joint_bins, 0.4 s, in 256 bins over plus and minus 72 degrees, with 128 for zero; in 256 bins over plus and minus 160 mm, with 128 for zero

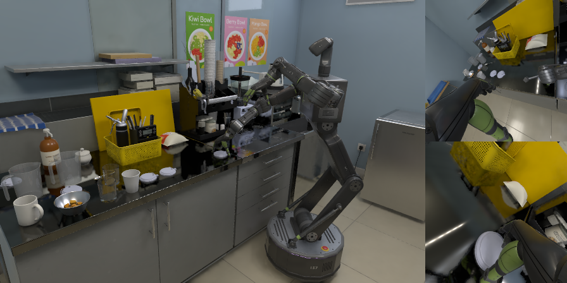R joints 64 -4 -89 47 30 -76 89, 602 -17 11, -4 -8 -100, 89 -46 0, 71, tips 15 -12 123, 15 104 124, 6 44 74, -10 40 66, -21 39 60. L joints 109 62 -78 124 81 -91 62, 427 228 389, 0 0 -100, -100 0 0, 96, tips 15 12 123, 21 -106 124, 4 -106 125, -13 -107 122, -28 -104 102. Torso joints 473. Base. Camera 641 1730 707, 1 -94 -33, -100 -1 2

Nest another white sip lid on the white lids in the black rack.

128 127 128 127 128 129 128 182 128 131 128 128 126 128 128 128 128 128 128 128 128 128 128 128 128 128 128 128 128 128 255 128 128 128 128 128 128 128 128 128 128 128 128 128 128 128 128 128 128 128
